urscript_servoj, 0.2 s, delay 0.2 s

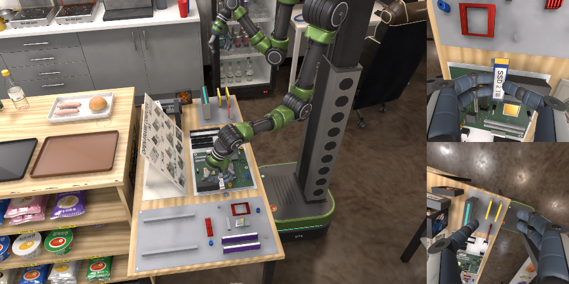R joints 27 -2 142 32 -109 148, 391 -316 294, 0 0 -100, -91 -41 0, 65, tips 0 -42 145, 12 40 146, -12 40 146. L joints 30 6 93 16 -71 149, 485 430 70, -14 1 -99, 99 0 -14, 12, tips 0 15 129, 12 -14 131, -12 -14 131. Torso joints 717. Base. Camera 577 1327 1068, -6 -75 -65, -99 11 -4
servoj([0.4682, -0.0326, 2.4780, 0.5557, -1.9032, 2.5860]) # right
rq_move(123) # right
set_thumb([0.000, -0.042, 0.145]) # right
set_index([0.012, 0.040, 0.146]) # right
set_middle([-0.012, 0.040, 0.146]) # right
servoj([0.5165, 0.1026, 1.6227, 0.2751, -1.2383, 2.5982]) # left
rq_move(231) # left
set_thumb([0.000, 0.015, 0.129]) # left
set_index([0.012, -0.014, 0.131]) # left
set_middle([-0.012, -0.014, 0.131]) # left
set_torso([0.717])
set_base([0.000, 0.000, 0.0000])

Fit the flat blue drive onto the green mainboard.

servoj([0.4677, -0.0322, 2.4771, 0.5557, -1.9026, 2.5864]) # right
set_index([0.012, 0.041, 0.147]) # right
set_middle([-0.012, 0.041, 0.147]) # right
servoj([0.3339, -0.0174, 1.7221, 0.1454, -1.2790, 2.7943]) # left
rq_move(255) # left
set_thumb([0.000, 0.011, 0.127]) # left
set_index([0.012, -0.011, 0.130]) # left
set_middle([-0.012, -0.011, 0.129]) # left
set_base([0.000, 0.000, -0.0002])
